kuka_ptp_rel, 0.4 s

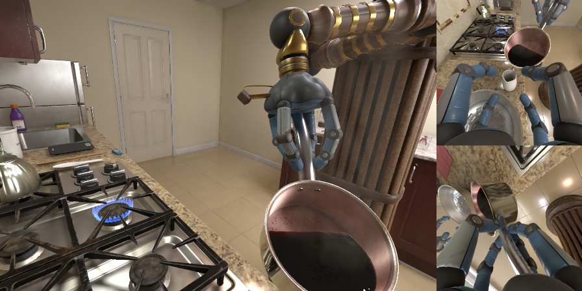R joints -74 103 98 105 102 83 -39, 668 104 1195, 15 35 -92, -98 -6 -18, 16, tips 0 -26 177, 9 0 178, -1 10 178, -25 2 178. L joints 13 96 128 46 -82 -114 -2, 807 409 1169, 5 -87 -49, -68 -39 62, 79, tips 0 50 179, 49 0 179, 0 -49 179, -50 0 179. Torso joints 454. Camera 1064 300 1353, -62 -73 -30, -77 64 3

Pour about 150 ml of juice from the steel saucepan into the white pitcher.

R: PTP_REL {A1 1.76, A2 -0.86, A3 -1.81, A4 -9.41, A5 -8.66, A6 2.19, A7 9.29}
R: GRIP(1.5)
R: SET_middle({middle_x 0.7, middle_y -0.1, middle_z -1.0})
L: PTP_REL {A1 0.02, A2 -0.02, A3 0.01, A4 -0.07, A5 0.01, A6 0.01, A7 0.04}
L: GRIP(79.1)
